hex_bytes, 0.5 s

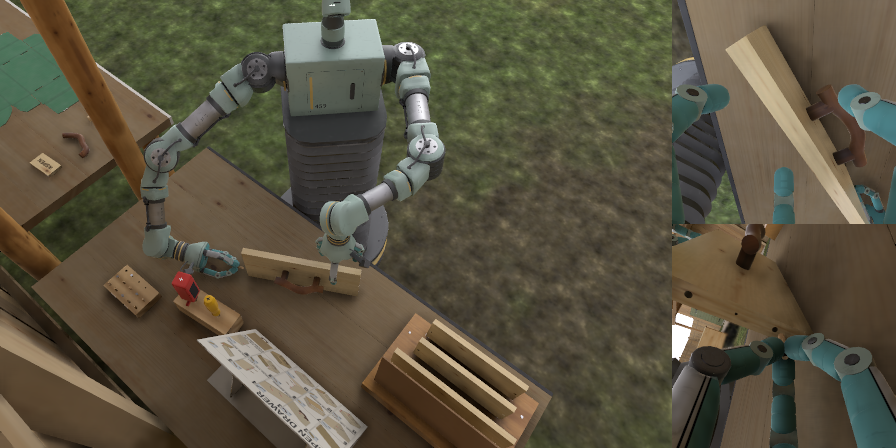R -289 1340 658, 96 18 -19, -17 98 3, 1, tips 0 -8 145, 8 4 146, -7 4 146. L 28 1197 597, 0 100 0, -19 0 -98, 90, tips 0 53 146, 46 -26 147, -46 -27 146. Base. Camera 2141, 2 86 52, 100 -2 0

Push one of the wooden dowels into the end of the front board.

800800800800800800FFF8008008008008008008008008007F47B692F80B7EE80085C8007667FD77384F80088B851800800800800
